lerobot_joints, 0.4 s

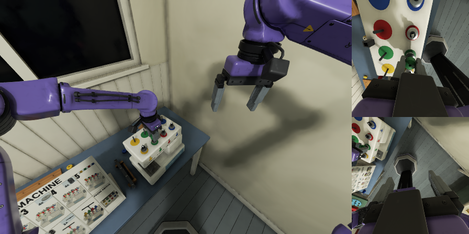R joints 152 41 69 98 7 -134 105, 389 -170 1267, 0 0 -100, 0 -100 0, 94. L joints 137 19 42 100 -25 -73 23, 491 97 1006, 0 -1 -100, -74 -67 0, 28. Torso joints 745. Base. Camera 134 -2 1466, 73 -2 -68, -3 -100 0
{"right_j1.pos": 151.7, "right_j2.pos": 41.4, "right_j3.pos": 69.0, "right_j4.pos": 98.2, "right_j5.pos": 7.2, "right_j6.pos": -134.3, "right_j7.pos": 104.8, "right_grip.pos": 100, "left_j1.pos": 136.7, "left_j2.pos": 18.7, "left_j3.pos": 42.4, "left_j4.pos": 99.6, "left_j5.pos": -24.9, "left_j6.pos": -73.5, "left_j7.pos": 22.7, "left_grip.pos": 29, "t1.pos": 745.0, "forward.pos": 0.0, "left.pos": 0.0, "turn_left.pos": 0.0}

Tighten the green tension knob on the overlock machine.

{"right_j1.pos": 151.7, "right_j2.pos": 41.2, "right_j3.pos": 69.0, "right_j4.pos": 98.0, "right_j5.pos": 7.3, "right_j6.pos": -134.3, "right_j7.pos": 104.9, "right_grip.pos": 100, "left_j1.pos": 126.7, "left_j2.pos": 26.7, "left_j3.pos": 55.0, "left_j4.pos": 99.3, "left_j5.pos": -34.3, "left_j6.pos": -84.4, "left_j7.pos": -24.3, "left_grip.pos": 0, "t1.pos": 744.6, "forward.pos": 0.0, "left.pos": 0.0, "turn_left.pos": 0.0}
